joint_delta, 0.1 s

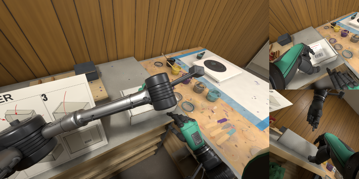R joints -49 15 11 125 -13 31 30, 338 -236 62, 84 24 -48, 47 12 88, 32, tips 15 14 124, 15 79 125, 6 43 74, -10 40 66, -21 39 59. L joints 62 0 -74 108 19 -99 100, 390 -188 163, 4 -38 -93, -99 -12 1, 33, tips 15 -14 125, 15 -80 125, 6 -44 74, -10 -40 66, -21 -39 60. Torso joints 261. Base. Head -13 40. Camera 128 -20 516, 67 -18 -72, -23 -97 2

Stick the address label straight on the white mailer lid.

done
